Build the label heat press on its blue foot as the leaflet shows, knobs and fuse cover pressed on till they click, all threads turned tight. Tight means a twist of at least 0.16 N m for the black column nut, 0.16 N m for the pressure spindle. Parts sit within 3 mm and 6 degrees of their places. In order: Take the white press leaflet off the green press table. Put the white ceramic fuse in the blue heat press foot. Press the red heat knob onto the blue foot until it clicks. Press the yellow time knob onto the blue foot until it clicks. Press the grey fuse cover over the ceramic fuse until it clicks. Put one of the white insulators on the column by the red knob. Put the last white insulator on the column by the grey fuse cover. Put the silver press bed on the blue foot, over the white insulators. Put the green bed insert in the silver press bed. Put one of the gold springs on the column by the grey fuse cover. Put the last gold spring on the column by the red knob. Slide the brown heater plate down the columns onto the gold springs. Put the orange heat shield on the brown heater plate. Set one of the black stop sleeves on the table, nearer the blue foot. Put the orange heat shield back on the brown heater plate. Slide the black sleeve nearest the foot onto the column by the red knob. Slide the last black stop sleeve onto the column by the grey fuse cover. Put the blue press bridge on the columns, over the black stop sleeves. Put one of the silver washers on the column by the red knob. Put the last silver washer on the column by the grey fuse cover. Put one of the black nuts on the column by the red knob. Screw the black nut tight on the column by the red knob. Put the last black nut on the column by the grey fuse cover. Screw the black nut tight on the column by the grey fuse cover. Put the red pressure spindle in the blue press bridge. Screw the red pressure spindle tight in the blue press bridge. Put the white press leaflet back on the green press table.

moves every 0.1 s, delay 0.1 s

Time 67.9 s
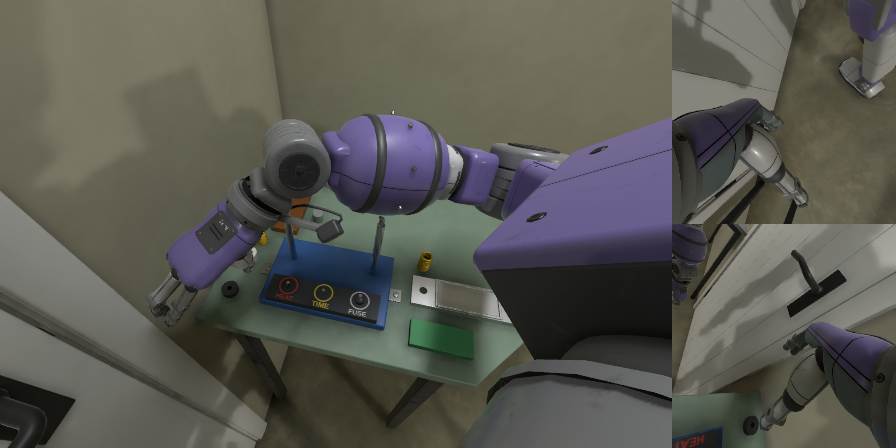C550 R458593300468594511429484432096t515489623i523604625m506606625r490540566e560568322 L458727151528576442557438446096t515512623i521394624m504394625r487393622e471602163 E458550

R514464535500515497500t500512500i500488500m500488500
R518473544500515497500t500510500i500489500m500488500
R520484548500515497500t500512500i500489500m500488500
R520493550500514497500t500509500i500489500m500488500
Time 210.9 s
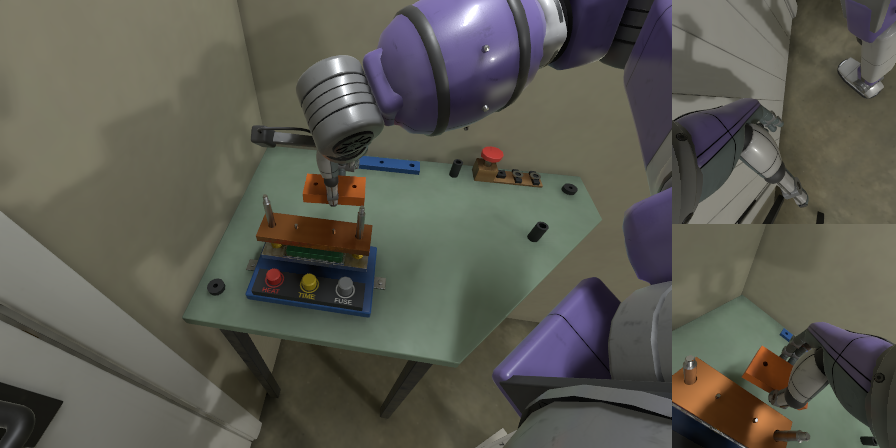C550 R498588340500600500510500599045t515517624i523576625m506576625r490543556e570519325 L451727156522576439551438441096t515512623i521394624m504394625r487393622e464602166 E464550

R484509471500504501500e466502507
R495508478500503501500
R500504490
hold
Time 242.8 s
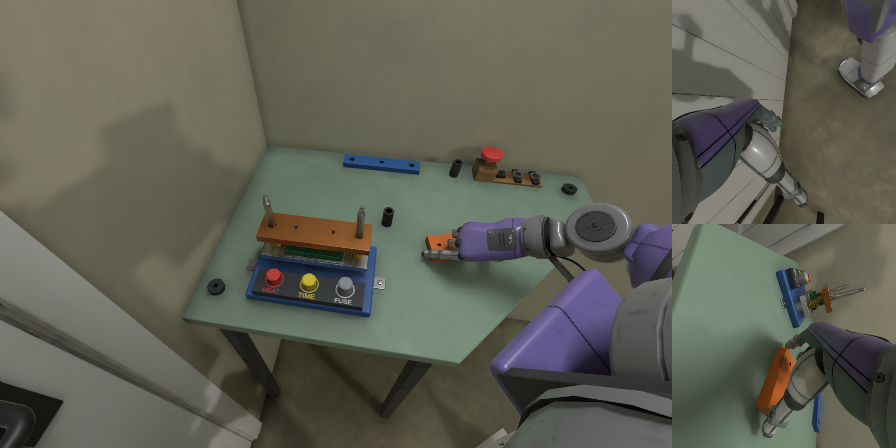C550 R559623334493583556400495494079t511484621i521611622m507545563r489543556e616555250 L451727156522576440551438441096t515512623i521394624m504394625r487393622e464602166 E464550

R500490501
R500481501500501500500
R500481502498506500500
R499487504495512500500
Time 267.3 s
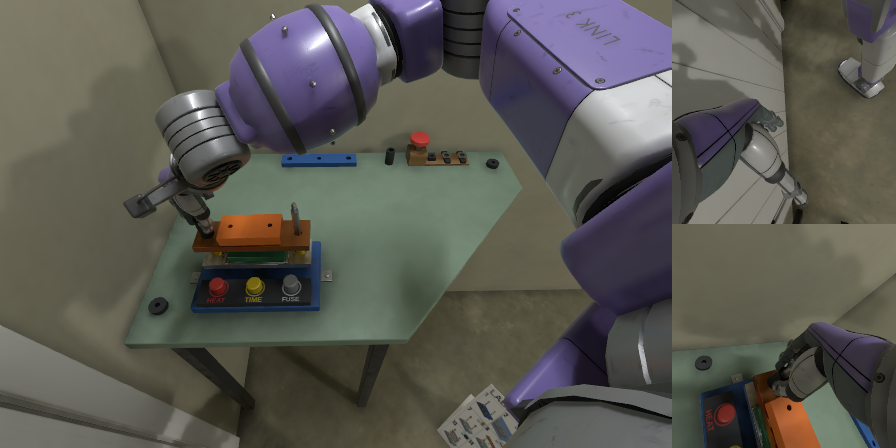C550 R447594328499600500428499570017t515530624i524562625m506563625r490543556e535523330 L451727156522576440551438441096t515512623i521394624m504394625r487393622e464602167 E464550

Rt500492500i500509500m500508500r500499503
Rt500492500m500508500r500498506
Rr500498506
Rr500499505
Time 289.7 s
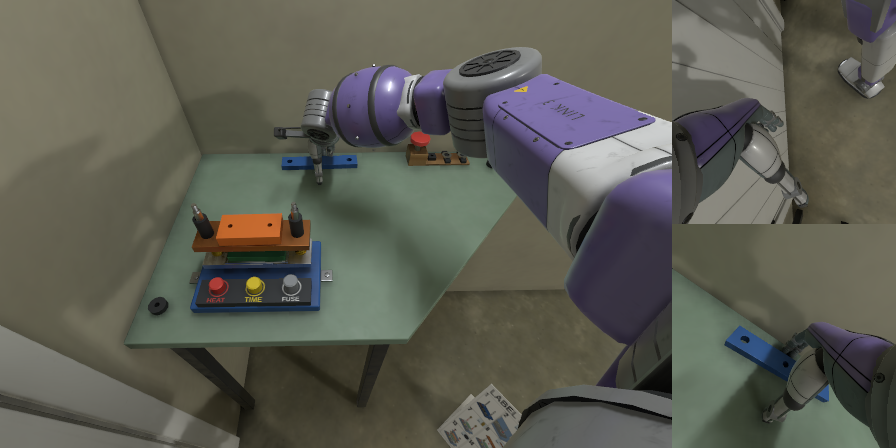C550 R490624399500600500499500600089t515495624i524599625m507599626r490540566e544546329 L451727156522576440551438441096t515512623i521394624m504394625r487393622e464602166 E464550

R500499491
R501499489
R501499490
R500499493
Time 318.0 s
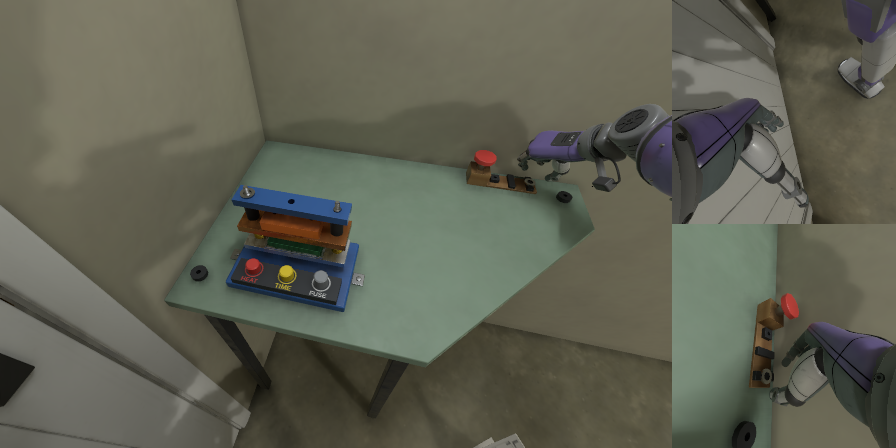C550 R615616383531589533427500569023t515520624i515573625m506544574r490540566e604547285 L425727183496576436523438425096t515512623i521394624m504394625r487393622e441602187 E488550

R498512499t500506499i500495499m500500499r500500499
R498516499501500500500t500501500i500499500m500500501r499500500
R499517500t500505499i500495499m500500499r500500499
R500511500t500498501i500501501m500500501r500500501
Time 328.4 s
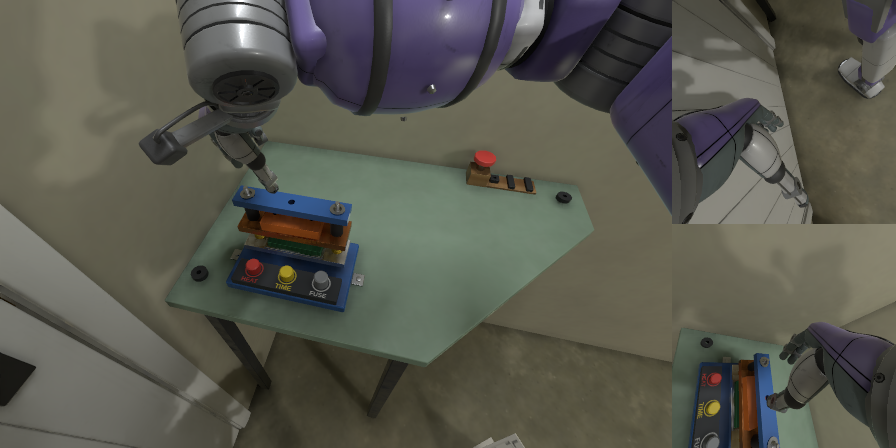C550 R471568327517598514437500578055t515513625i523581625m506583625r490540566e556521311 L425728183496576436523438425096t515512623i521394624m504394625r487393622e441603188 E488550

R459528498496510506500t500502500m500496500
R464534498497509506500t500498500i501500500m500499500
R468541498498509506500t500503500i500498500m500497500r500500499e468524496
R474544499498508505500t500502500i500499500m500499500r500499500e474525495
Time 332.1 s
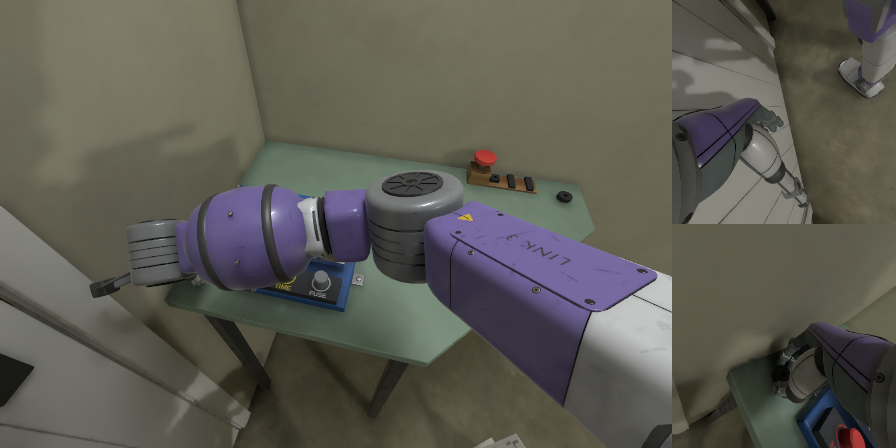C550 R437624323500600500465500594022t515530624i524567625m506566625r490541559e520562299 L425727183496576436523438425096t515512623i521394624m504394625r487393622e441602186 E488550

R503483497500497500500t501508498e509502502
R508474493500492500500i499495499r500501498e517497508
R512466490500487500500e524488514
R517458493500483500500r500501499e530479518
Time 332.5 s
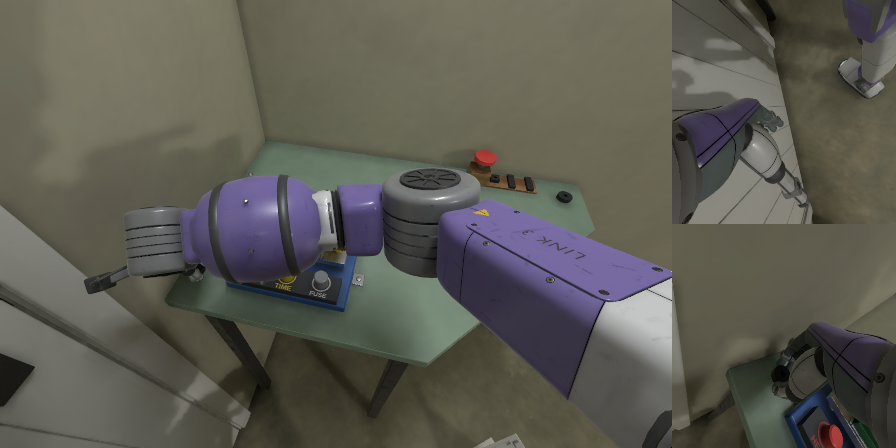C550 R439616321500600500457500590022t515529624i523567625m506566625r490542556e524562301 L425727183496576436523438425096t515512623i521394624m504394625r487393622e442602187 E488550

R519453498500481499500t501511497i499493498m500496498r500501499
R520452506500480499500t502513496i499492498m500495498
R520453512499480500500t502515496i499491498m500494498
R521454518499479500500t502516495i499491497
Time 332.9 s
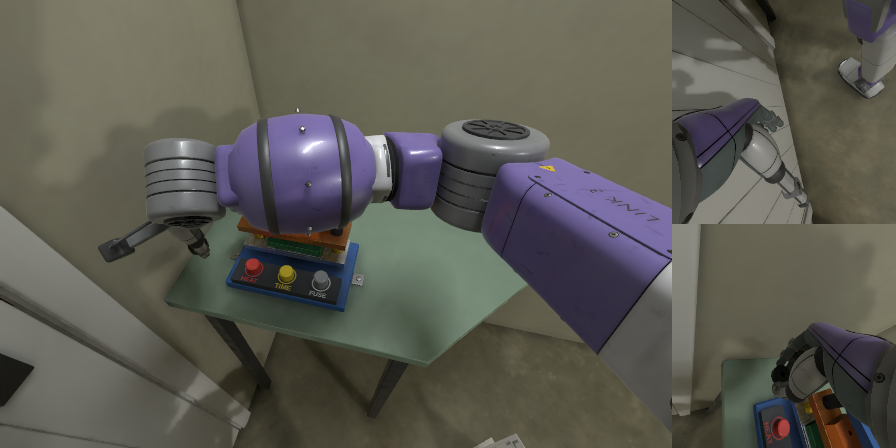C550 R448594322500600501432500573022t515529624i523567625m506565624r490543555e541550309 L425727183496576436523438425096t515512623i521394624m504394625r487393622e441602187 E488550

R521458520499480500500t502517495i499490497m500493498e530472507
R520465522500480500500t502518495i499489497m499492498
R520471523500480500500
R520481523499480500500
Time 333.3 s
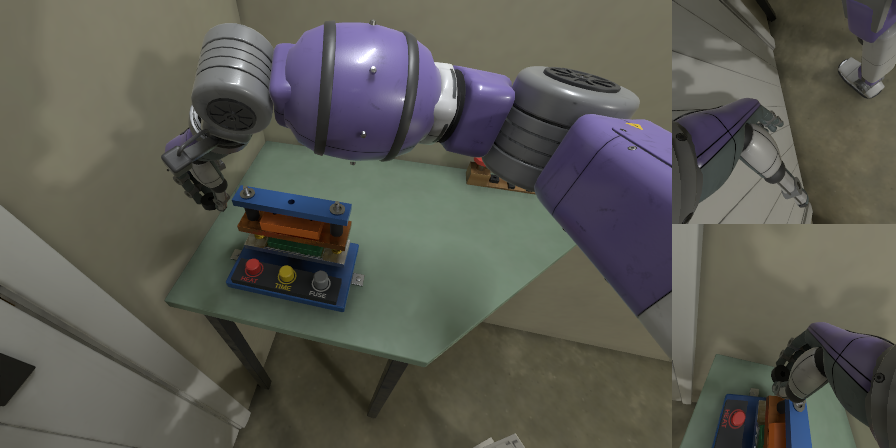C550 R456581330500600501415500553021t515530624i524566625m506565625r490543555e550542311 L425728183496576436523438425096t515512623i521394624m504394625r487393622e441602187 E488550

R518489520499481500500t502515496i498491498m500494498
R516499515500483500500t502511497i499492498m500496498
R513506510500485500500t501509498i499494499m501497499
R508507506500491500500t501507498m500498499
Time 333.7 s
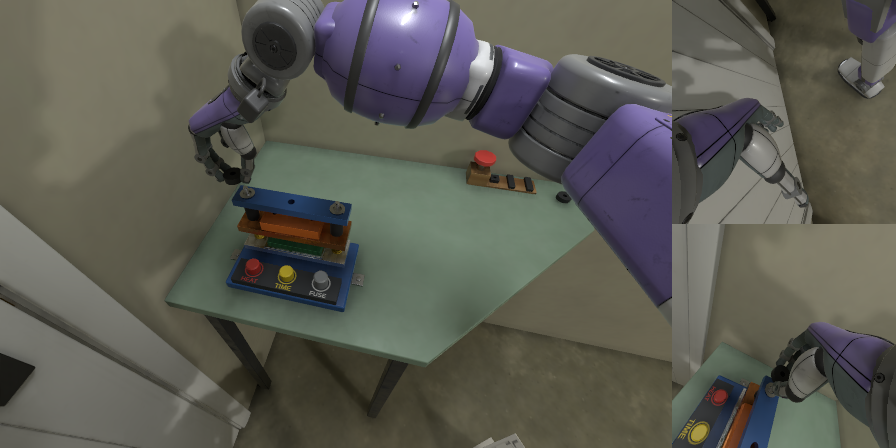C550 R464578338500600500403500526022t515529624i524566626m506565625r490543555e557541310 L425728183496576436523438425096t515512623i521394624m504394625r487393622e441602187 E488550

Rt501506499i499495499m500499500r500500501
Rt501503499i499496499m500499500r500500502
Ri499497499r500499503
Rm500499499r500499503
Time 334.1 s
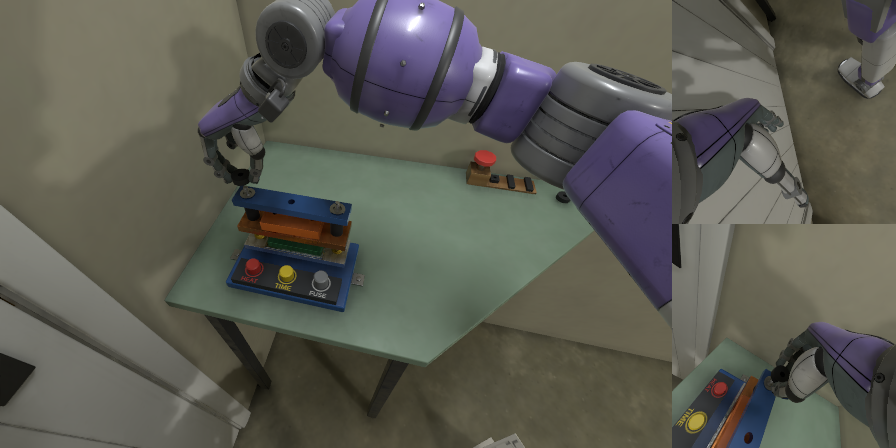C550 R464579339500600500403500523023t515528624i524566626m506565625r490543557e557541310 L425728183496576436523438425096t515512623i521394624m504394625r487393622e441602187 E488550

R501504500
R502508500501500501500t501507499i499495499m500498499
R501510500t501511497i499494498m500497499r500500499
R501509500t501513497i499493498m500496499r500501498
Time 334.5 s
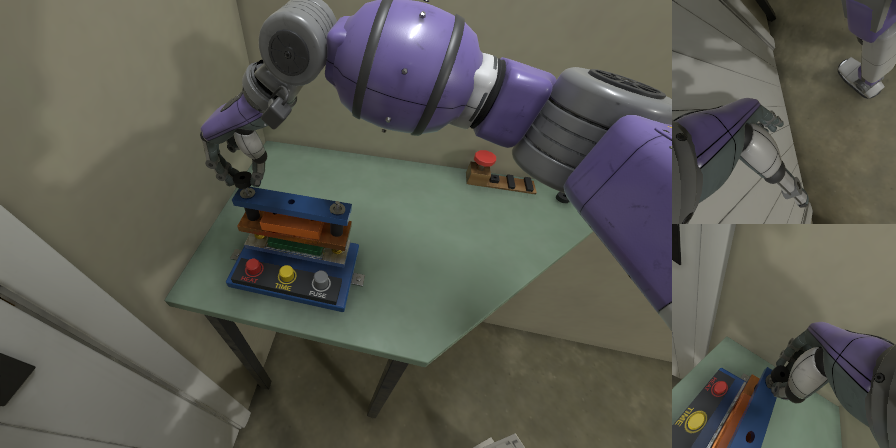C550 R465581338499600501403499523022t515528624i523566625m506565625r490542559e558543310 L425728183496576436523438425096t515512623i521394624m504394625r487393622e441602187 E488550

R500506500t501512497
Rt501511497r500501498
hold
Rt501510498
Rt501509498m500497499
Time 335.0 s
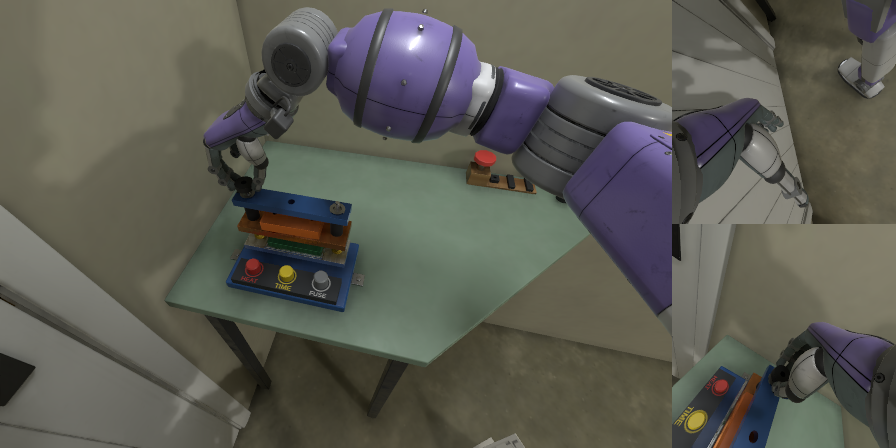C550 R465583338499600501403499523022t515529624i523566625m506565625r490543556e558544310 L425728183496576436523438425096t515512623i521394624m504394625r487393622e441602187 E488550

R500502500
R500504500500501500500t501509498i499494499
R500504500500508500500t501508498m500498499
R500501500500515500500
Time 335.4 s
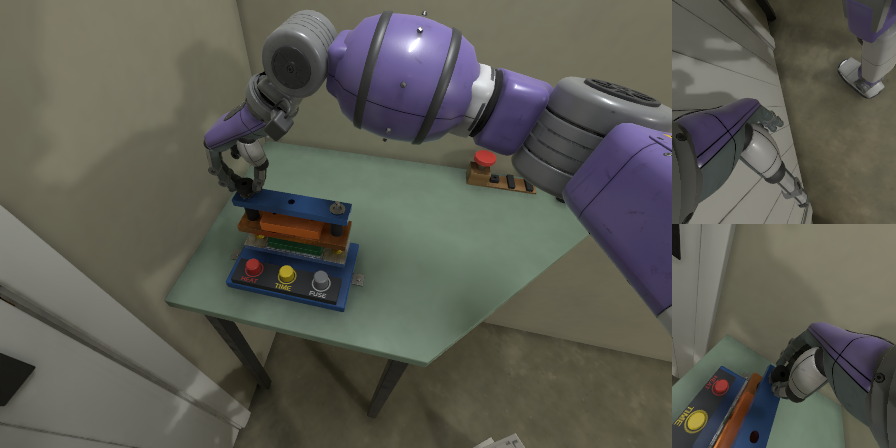C550 R464584338499600501403499524022t515529624i523566625m506565625r490543556e558544310 L425728183496576436523438425096t515512623i521394624m504394625r487393622e441602187 E488550

R500501500500519500500t502508498e503496501
R500501500500520500500t502509498
R501501500500520500500t502507499i500495499
R500501500500520500500t502508498
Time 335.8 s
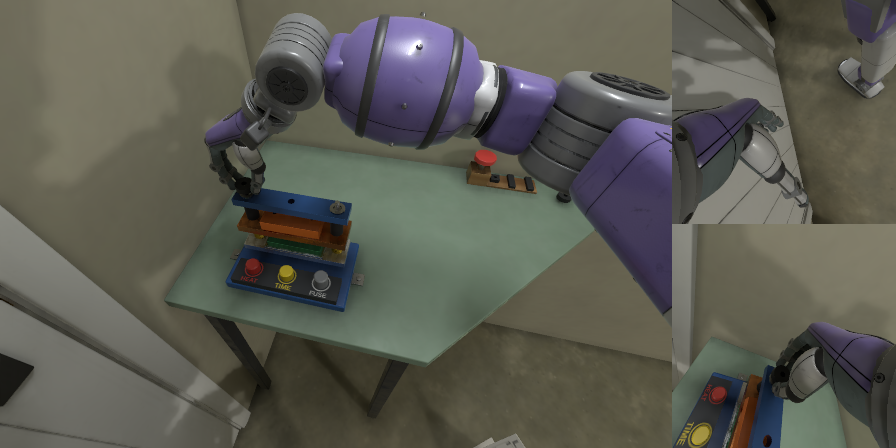C550 R465583338499600501412499548022t514529624i523566626m506565625r490543556e559543310 L425727183496576436523438425096t515512623i521394624m504394625r487393622e441602186 E488550

R500501500500520500500t502506499i499496499m500499500
R500501500500520500500r500499501
R500501500500520500500i499495499m500498500
R500501500500518499500t502507498
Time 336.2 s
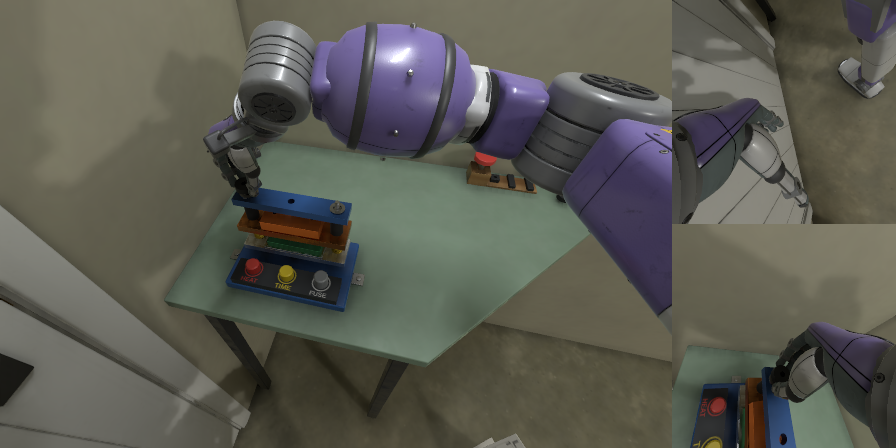C550 R465583338499600501430498571023t515528624i524566626m506565625r490543556e557543310 L425727183496576436523438425096t515512623i521394624m504394625r487393622e441602186 E488550

R500501500500512499500
Rt502505499i499496499m500499500
Rr500500501
Rt502506499
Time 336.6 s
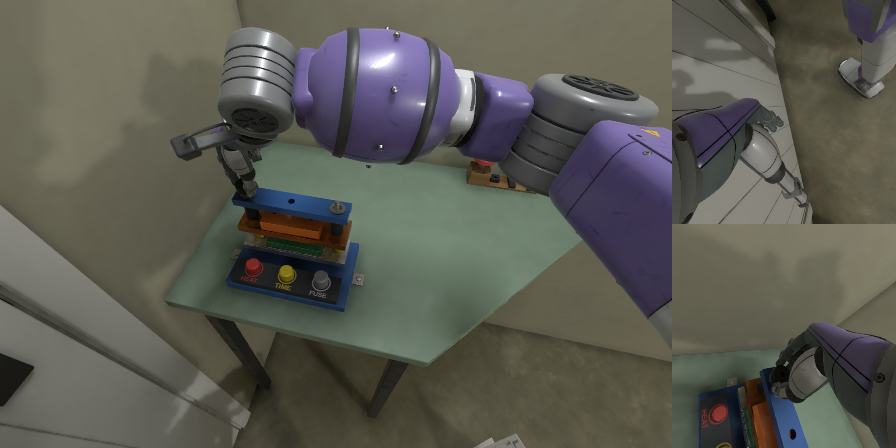C550 R465583338500600501443499582023t515528624i524566626m506565625r490542558e554543310 L425727183496576436523438425096t515512623i521394624m504394625r487393622e441602186 E488550

Rt502505499
R500501500t501502500i500499500
Rt500499500i500501500m500501500r500500499
Rt500499500i500501500m500502500
Rt500498500i500502500m500503500
Rt500497500i500503500m500503500
Rt500494500i500506500m500505500r500499501
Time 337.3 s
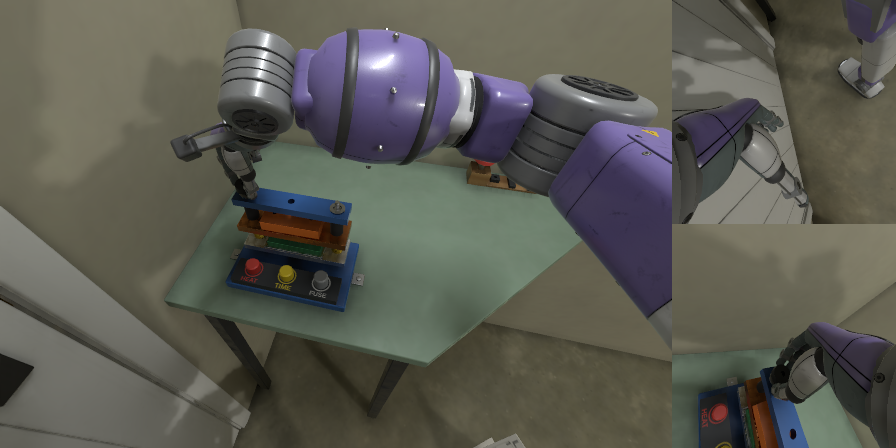C550 R465584338500600501443499582028t515526624i524569626m506568625r490542557e554543310 L425727182496576436523438425096t515512623i521394624m504394625r487393622e441602186 E488550

Ri500504500r500499505
Rm500503500r500498506
Rr500499506
Rr500500504
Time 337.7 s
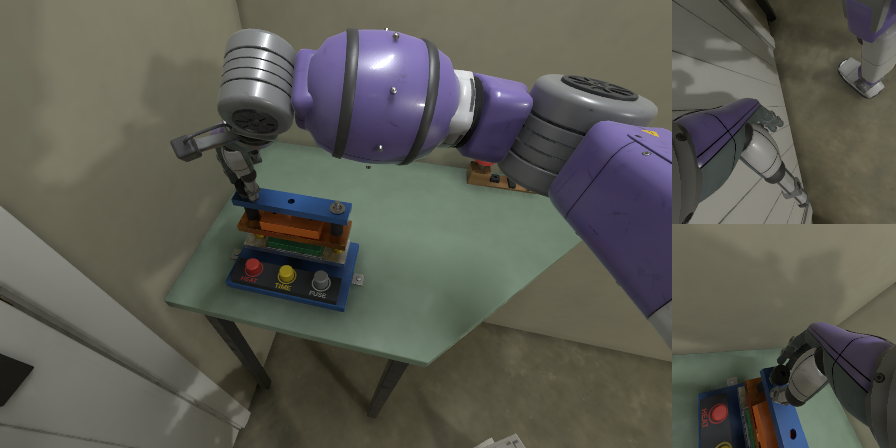C550 R465583338500600501443499582036t515521624i524573626m506572625r490540562e554543310 L425727182496576436523438425096t515512623i521394624m504394625r487393622e441602186 E488550

Rr500500503
hold
hold
R500500500500497500500
R500500500500480500500e511496499
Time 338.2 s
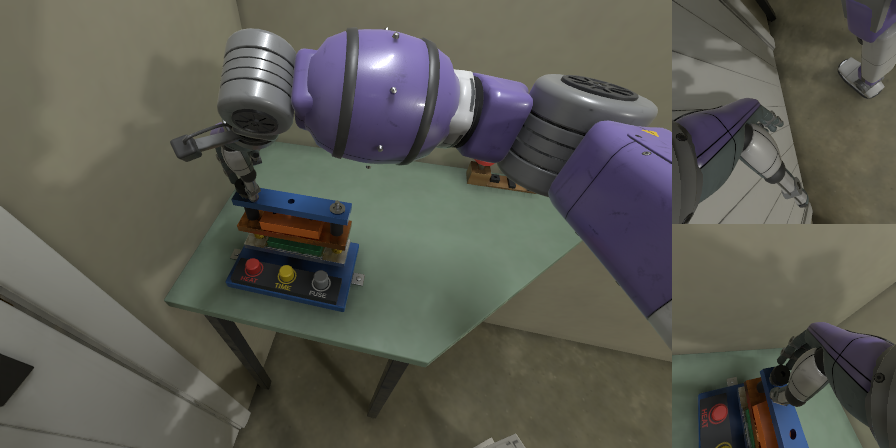C550 R465583338500600501443499582037t515521624i524573626m506572625r490540566e554543310 L425727182496576436523438425096t515512623i521394624m504394625r487393622e441602186 E488550

R500501500500461499500
R501500500500453500500
R500500500499453500500
R499499501499470500500
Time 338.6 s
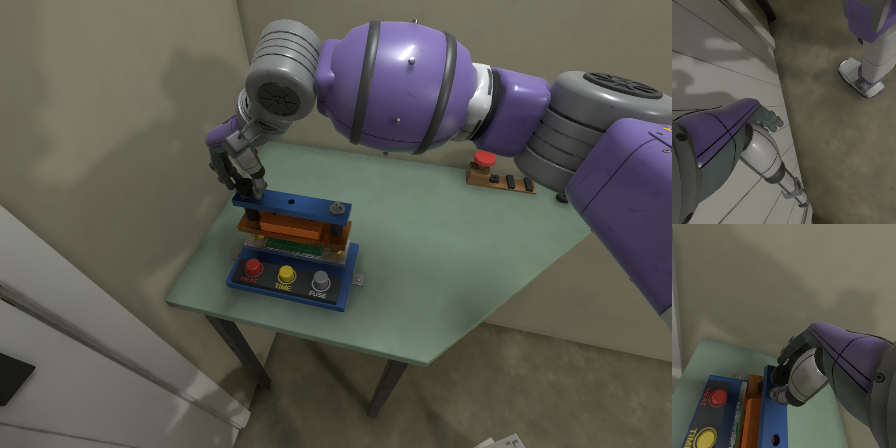C550 R465584338500600501409500541037t515521624i524573626m506572625r490540566e559543310 L425728183496576436523438425096t515512623i521394624m504394625r487393622e441602187 E488550

R498499503
R495499512499498500500
R491500520
R487500499
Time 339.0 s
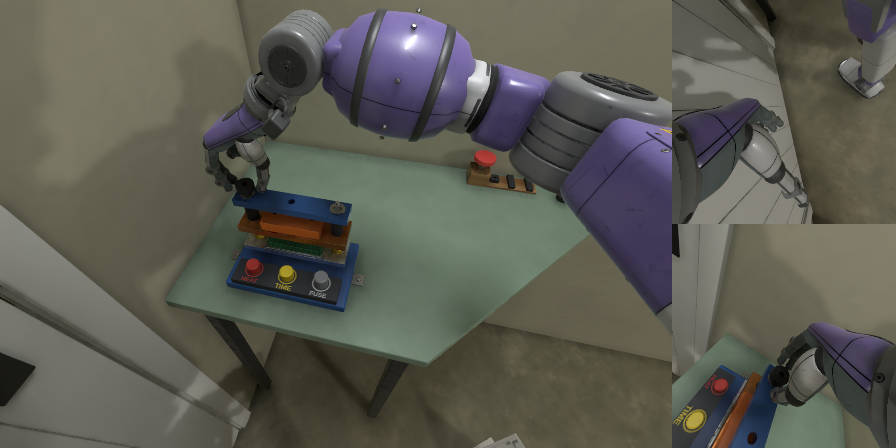C550 R464584340500600500403500523037t515521624i524573626m506572625r490540566e556543310 L425728183496576436523438425096t515512623i521394624m504394625r487393622e441602187 E488550

R489500468e502498501
R505500464t504502500
R520500478t509508500
R525499512t503504500
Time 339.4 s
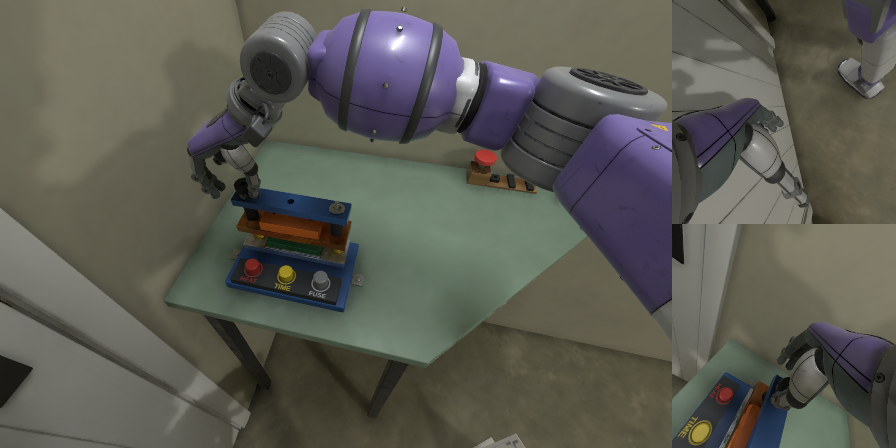C550 R463583333500600500403500523038t514519624i524573626m506572625r490540566e560542310 L425727183496576436523438425096t515512623i521394624m504394625r487393622e442602186 E488550

R516500538t500501500
R498501539
R481502519i499496499m500497499
R475500486
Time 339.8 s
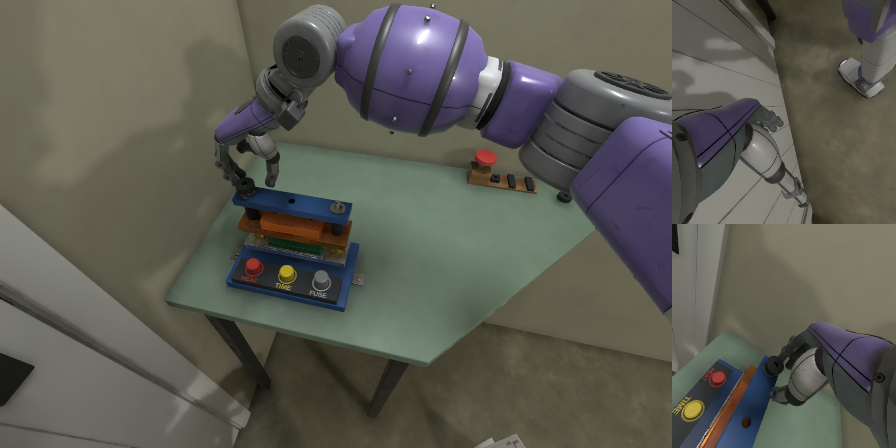C550 R467583343500600500403500523037t515522624i524574626m506573625r490540566e558542310 L425727182496576436523438425096t515512623i521394624m504394625r487393622e441602186 E488550

R484499462e500497500
R503499463e516496499
R519500479t508507500
R525501513
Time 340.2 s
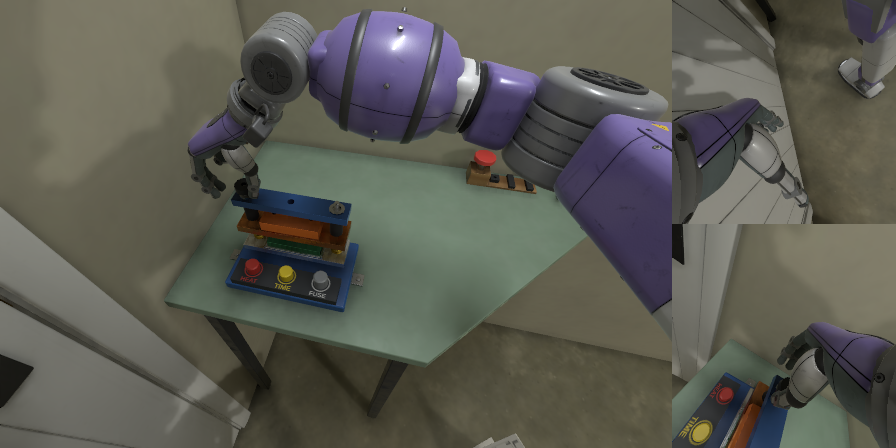C550 R461583334500600500403500523039t513519625i524573625m506572625r490540566e556542310 L425727183496576436523438425096t515512623i521394624m504394625r487393622e441602187 E488550

R517500538t501501500
R498501538
R481501520t499500500
R475500487
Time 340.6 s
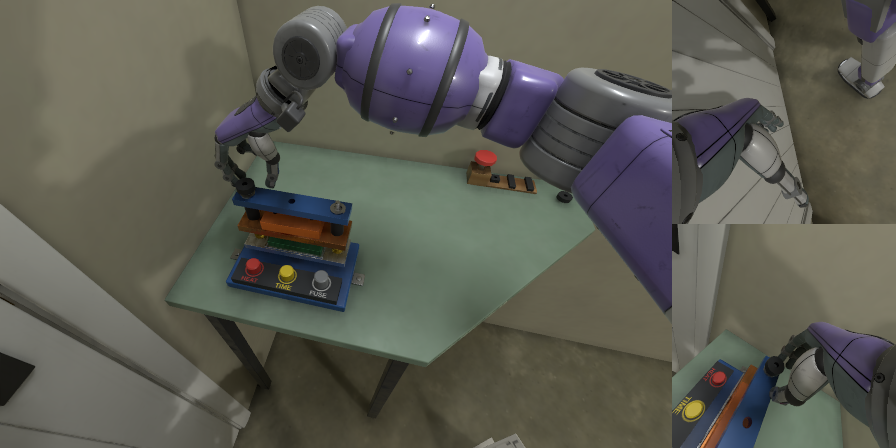C550 R467584343500600500403500523038t516521624i524575625m507573625r490540566e558542310 L425727183496576436523438425096t515512623i521394624m504394625r487393622e441602186 E488550

R483500462
R504500463t503501500e516498499
R520500480t509507500
R524500514t503503500
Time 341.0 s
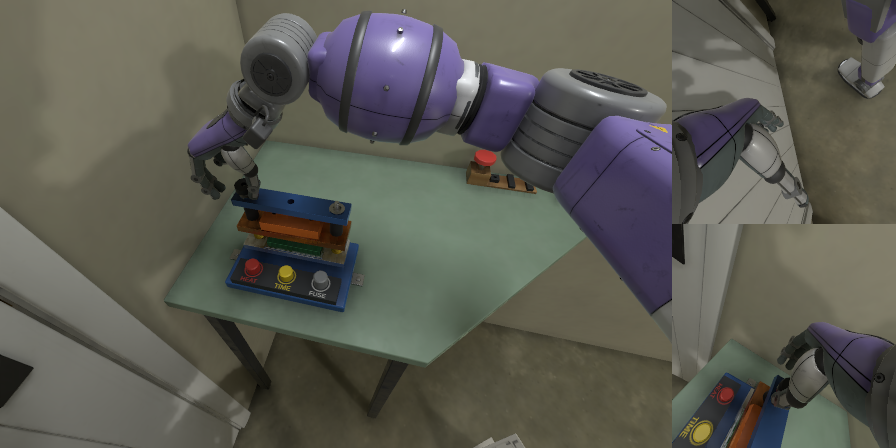C550 R461584333501600500403500523039t513519625i524573625m506573625r490540566e556542310 L425727182496576436523438425096t515512623i521394624m504394625r487393622e441602187 E488550

R516500538t500501500
R498501539
R481501520
R476500487
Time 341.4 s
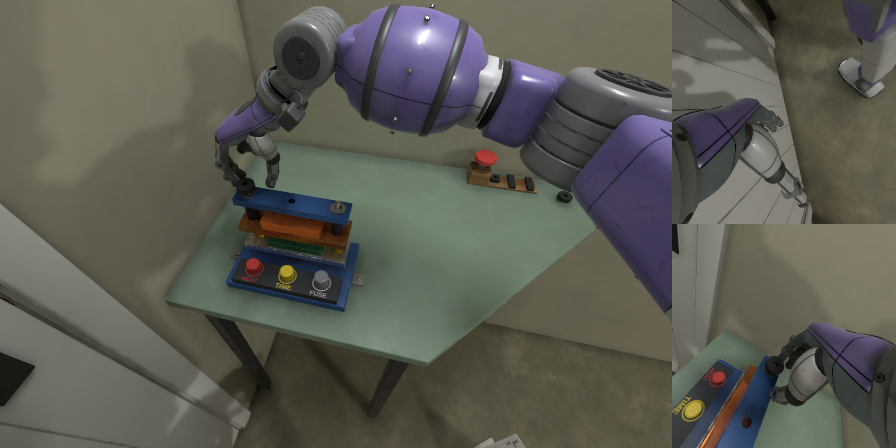C550 R465584344500600500403500523037t515521624i524573625m506573625r490540566e555542310 L425727182496576436523438425096t515512623i521394624m504394625r487393622e441602186 E488550

R483499462e499497500
R503500463e516498499
R519500480t508507500e526500497
R525501514
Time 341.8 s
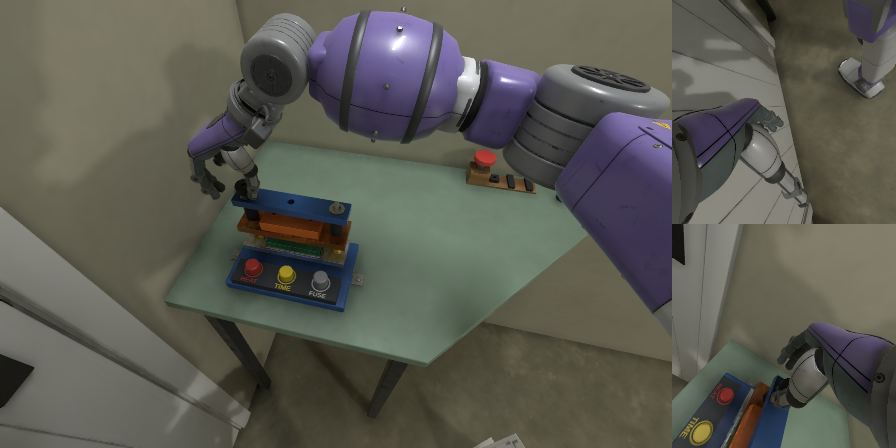C550 R461584333500600500403500523039t513519625i524573625m506573625r490540566e556541310 L425727183496576436523438425096t515512623i521394624m504394625r487393622e441602187 E488550

R518500538t500501500
R498501538
R480501520t499500500
R475500487i499497500
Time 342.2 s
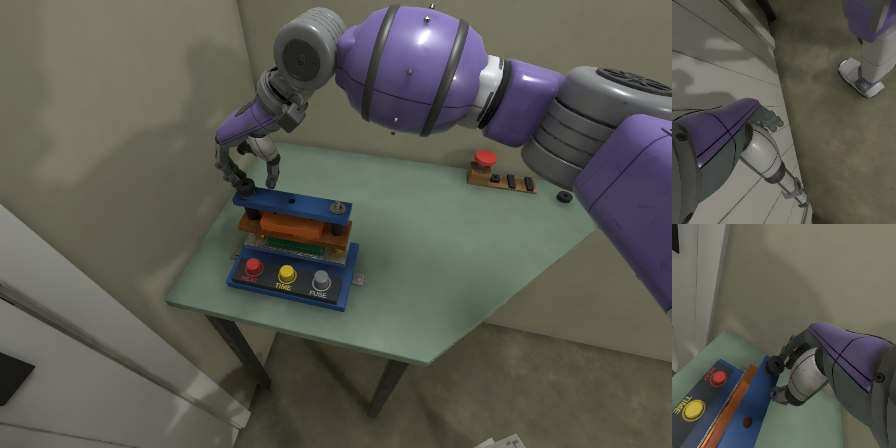C550 R467584343500600500403500523038t515521624i524575625m507573625r490540566e558542310 L425727182496576436523438425096t515512623i521394624m504394625r487393622e441602186 E488550

R481500463i500499500
R491500467t503501500e504497500
R494500482t509508500
hold
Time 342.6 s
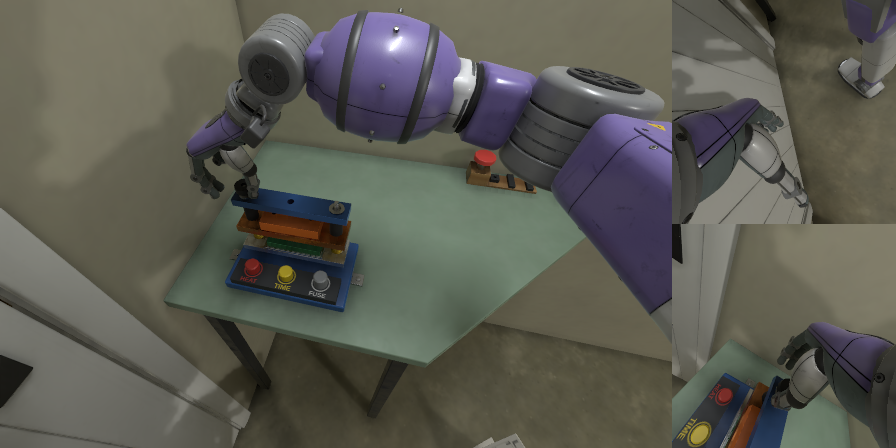C550 R459584334500600500403500523038t514519625i524572625m506573625r490540566e554541311 L425727183496576436523438425096t515512623i521394624m504394625r487393622e441602187 E488550

Rt501501500
R501500500
hold
hold
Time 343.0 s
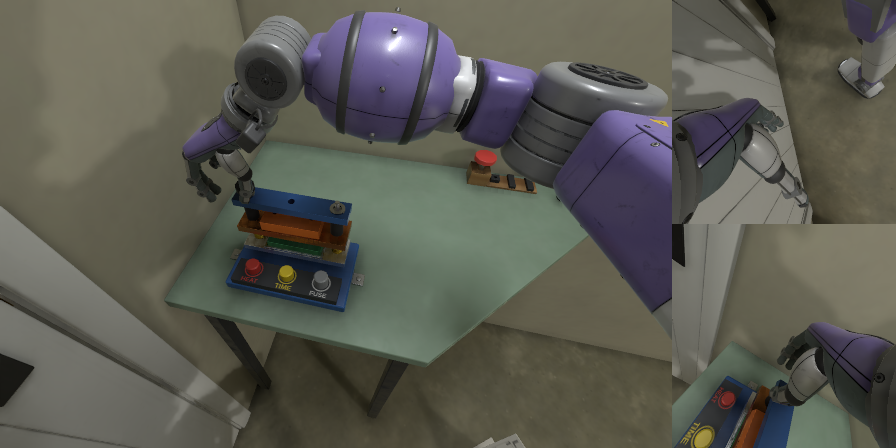C550 R459584333500600500403500523036t516521624i524572625m506573625r490540566e554541311 L425727183496576436523438425096t515512623i521394624m504394625r487393622e441602187 E488550

hold
hold
R515500496
R527500497
R527500518
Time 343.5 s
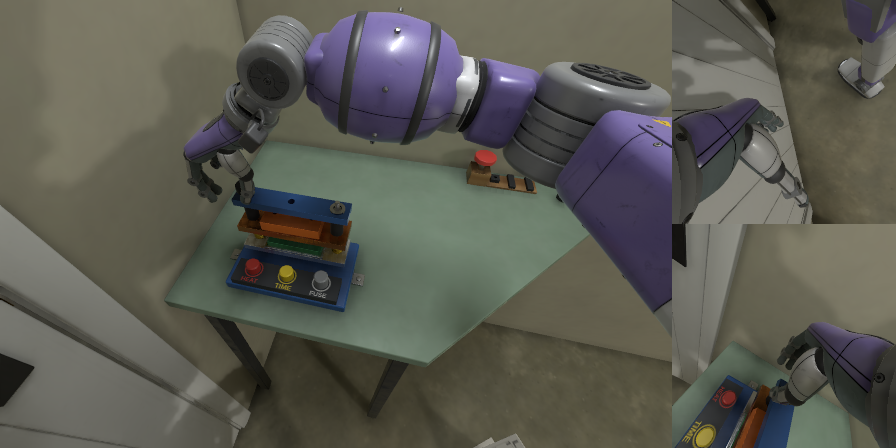C550 R461584332500600500403500523036t516521624i524572625m506573625r490540566e557541310 L425727182496576436523438425096t515512623i521394624m504394625r487393622e442602187 E488550

R514500538
R496501538
R480501518
R476499485i499498500
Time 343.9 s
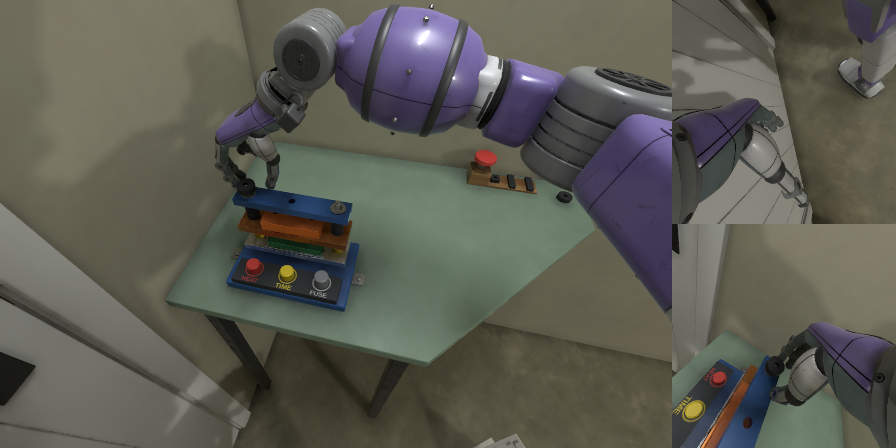C550 R467584343500600500403500523037t516521624i525574626m507573625r490540566e558542310 L425727183496576436523438425096t515512623i521394624m504394625r487393622e442602187 E488550

R484499462e501497500
R505499464e517496499
R520500483t506507500
R524501517t501502500
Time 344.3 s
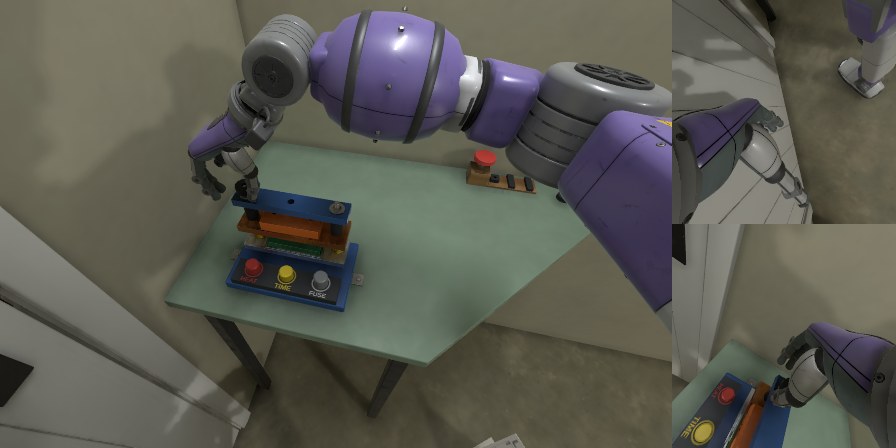C550 R462584333500600500403500523038t514519625i524572626m506573625r490540566e557541311 L425727183496576436523438425096t515512623i521394624m504394625r487393622e441602187 E488550

R515501539
R496501537
R480501517
R476500484
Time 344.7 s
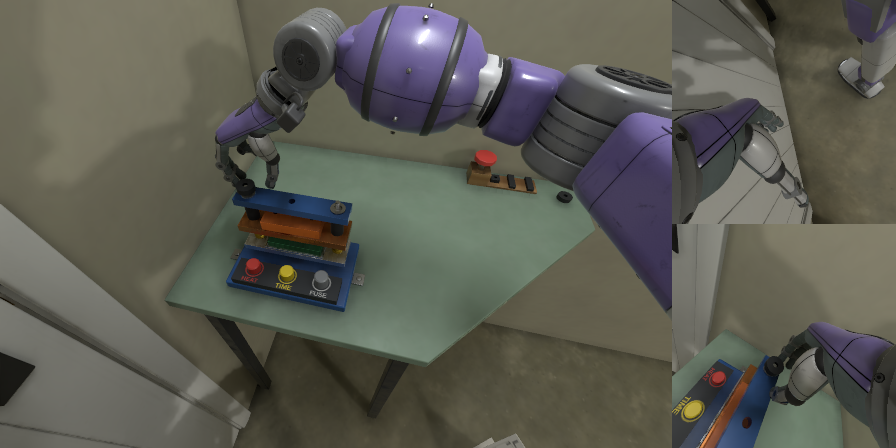C550 R467584343500600500403500523037t515522625i524574626m507573625r490540566e558541310 L425727182496576436523438425096t515512623i521394624m504394625r487393622e441602187 E488550

R485499462e501497500
R505500464e517496499
R520500482t507507500e526499497
R524501517t502502500
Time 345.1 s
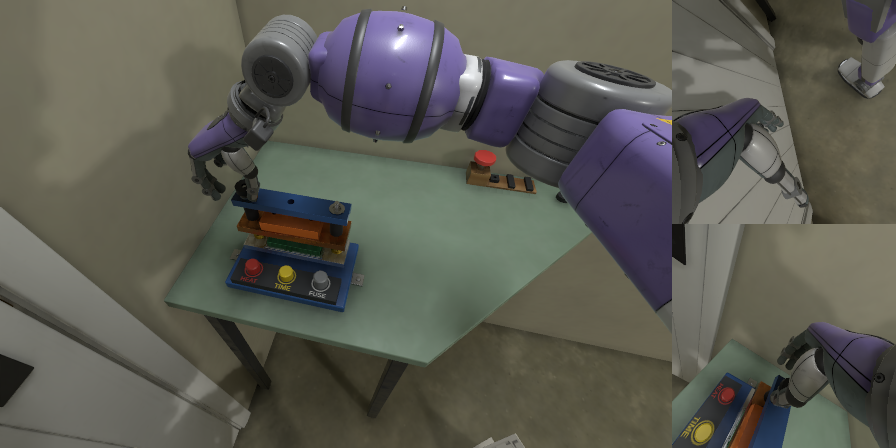C550 R461584333500600500403500523038t514519625i524572626m506573625r490540566e557540311 L425727183496576436523438425096t515512623i521394624m504394625r487393622e441602187 E488550

R515500539
R496501537t499500500
R480501517
R476500484
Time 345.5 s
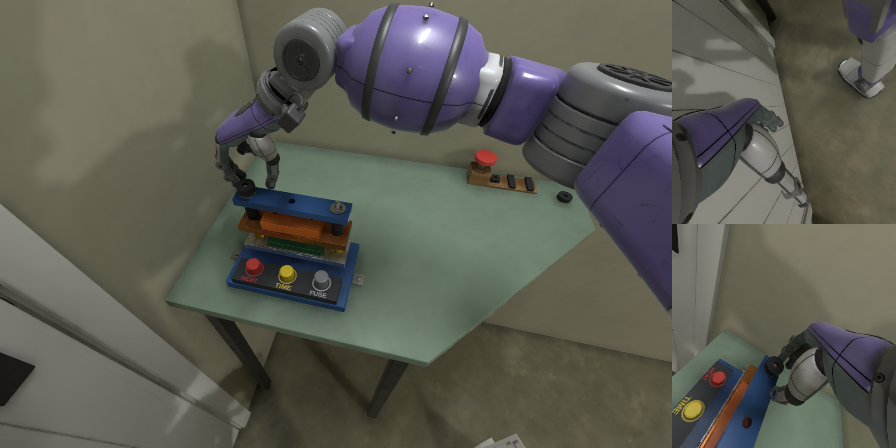C550 R465584344500600500403500523037t515521625i524573626m506573625r490540566e555541310 L425727182496576436523438425096t515512623i521394624m504394625r487393622e441602186 E488550

R485500462
R505500464e518499498
R521500483t507507500e526497497
R525500516t502502500
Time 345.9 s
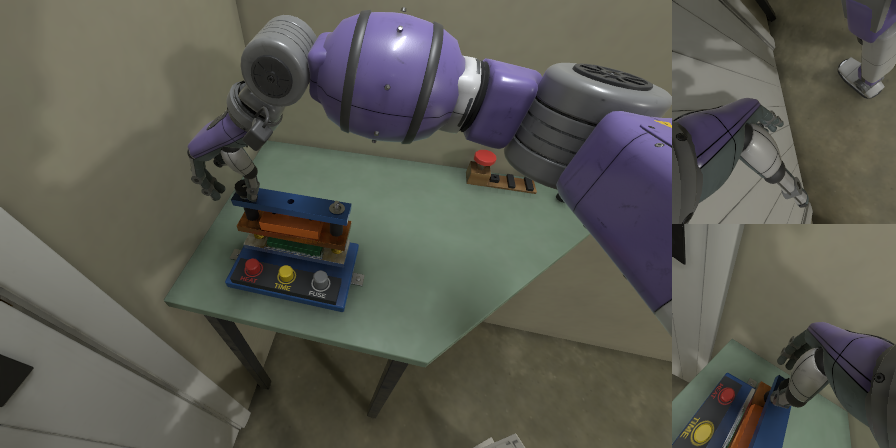C550 R461584333500600500403500523038t514519625i524572626m506573625r490540566e557541310 L425727182496576436523438425096t515512623i521394624m504394625r487393622e441602187 E488550

R515501539
R496501538
R480501519
R476500484
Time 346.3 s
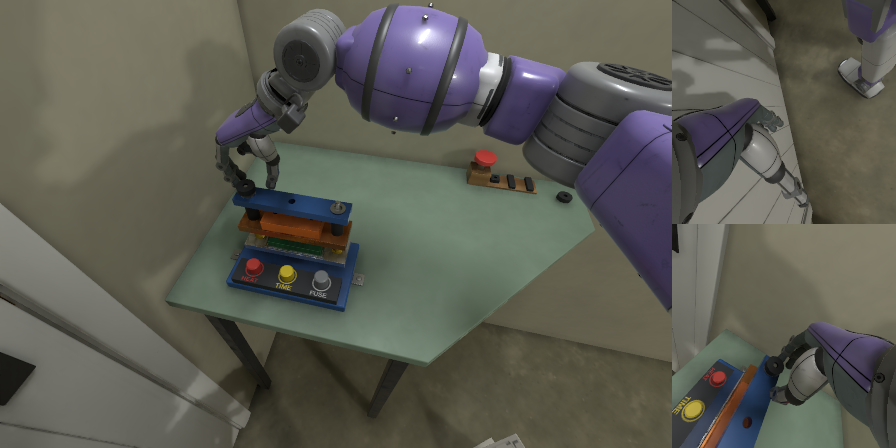C550 R467584343500600500403500523038t515521625i524574626m507573625r490540566e558541310 L425727183496576436523438425096t515512623i521394624m504394625r487393622e441602187 E488550

R485500461
R505500464e517497499
R520500483t506507499
R524500517t501502500
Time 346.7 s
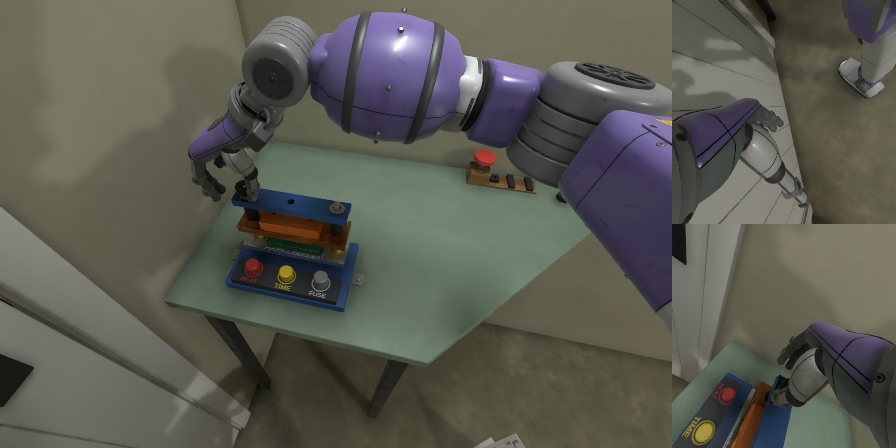C550 R462584333501600500403500523038t514519625i524572626m506573625r490540566e557540311 L425727183496576436523438425096t515512623i521394624m504394625r487393622e441602187 E488550

R516500539
R496501538
R480502519
R476500484
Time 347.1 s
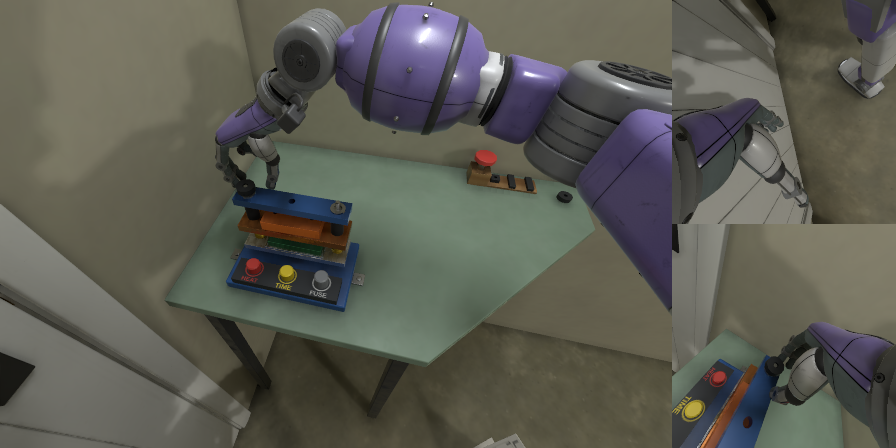C550 R467584343500600500403500523038t515521625i524574626m507573625r490540566e558541310 L425727183496576436523438425096t515512623i521394624m504394625r487393622e441602186 E488550

R485499461e501496500
R505499464
R520500483t506507499
R525501517t502502499
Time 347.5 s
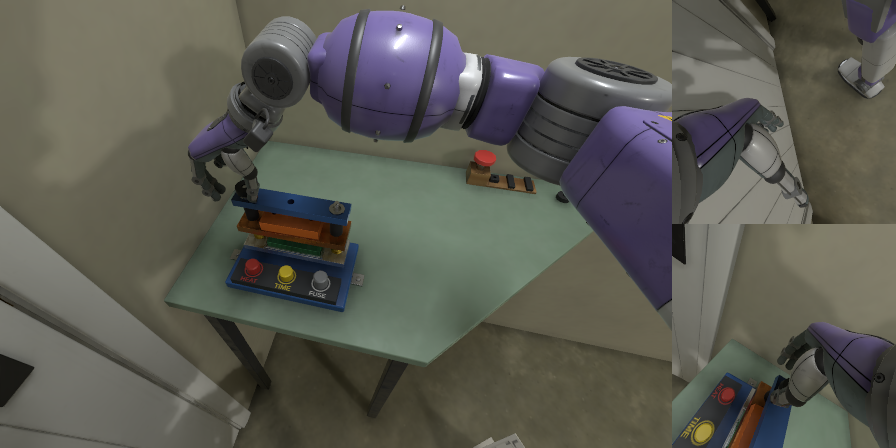C550 R461584333500600500403500523038t514519625i524572626m506573625r490540566e557540311 L425727183496576436523438425096t515512623i521394624m504394625r487393622e441602187 E488550

R516500539t500500499
R497501538
R480502517t499500500
R475500484e484497502
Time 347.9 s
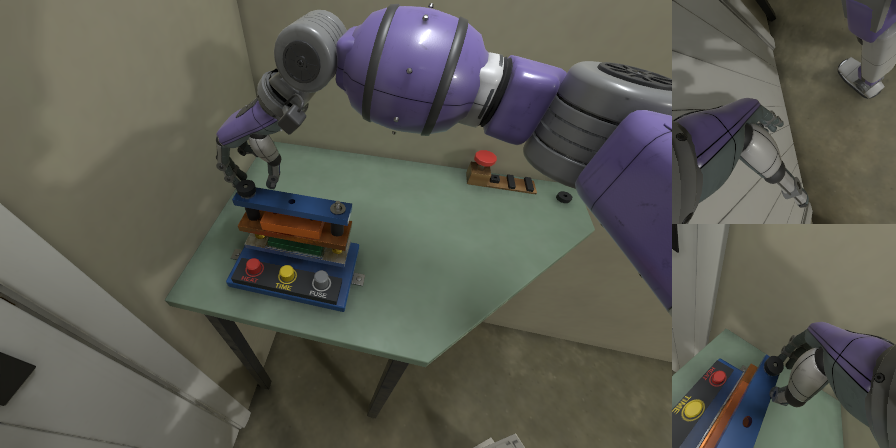C550 R465585344500600500403500523037t515521624i524573626m506573625r490540566e555541310 L425727182496576436523438425096t515512623i521394624m504394625r487393622e441602187 E488550

R482499462e498496501
R491499467e503497500
R494499483t511507501
R498500498t504504500
